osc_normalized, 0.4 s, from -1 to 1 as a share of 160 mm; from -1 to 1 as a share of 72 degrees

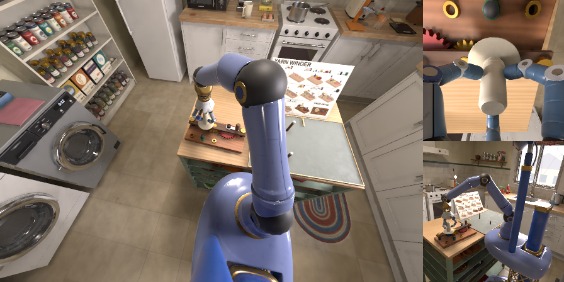R 472 277 113, -1 -1 -100, 58 81 -1, 30, tips 0 -24 132, 20 11 132, -20 10 132. Base. Camera 5 163 712, 49 9 -87, 18 -98 0

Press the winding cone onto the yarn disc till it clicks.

[0.000, 0.000, 0.000, 0.000, 0.000, 0.000, 0.41, 0.000, -0.032, 0.001, 0.029, 0.018, 0.002, -0.034, 0.017, 0.003, 0.000, 0.000, 0.000]
